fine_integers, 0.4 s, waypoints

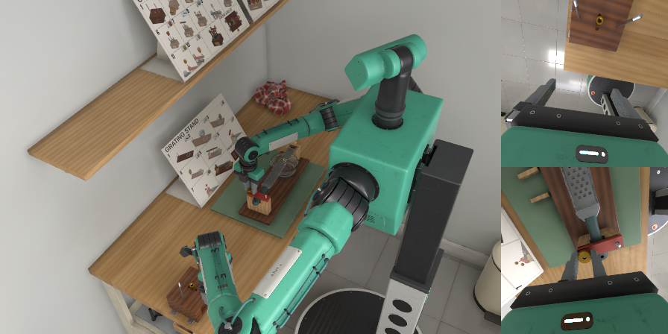R 538 -47 132, 0 0 -100, -99 11 0, 25. L 379 406 201, -1 0 -100, 1 -100 0, 110. Base. Camera -179 1010 1483, 40 -60 -69, -86 -51 -6
53753,-4732,13232,20904,-23382,11,2501,37870,40571,20073,31398,111,-136,11000,0,0,0

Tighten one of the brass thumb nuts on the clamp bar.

53667,-4762,13251,20925,-23345,12,4001,37867,40574,20084,31393,111,-135,11000,8,16,1
